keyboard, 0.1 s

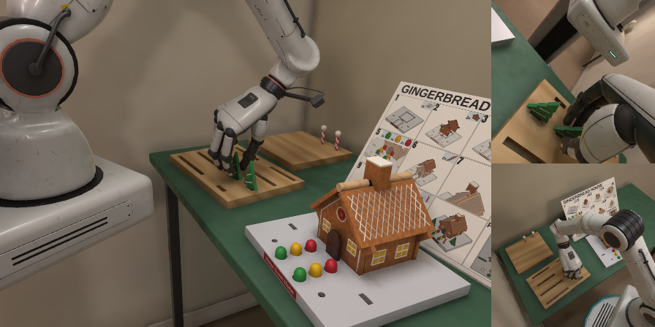R -14 346 851, -13 97 21, -84 1 -54, 19, tips 21 46 176, 34 87 178, 9 86 178, -14 57 94, -30 56 84. Base. Camera 1181, 1 37 93, 100 -3 0

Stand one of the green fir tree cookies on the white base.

> x2 thumb 0 2 0 index 0 -2 0 middle 0 -2 0
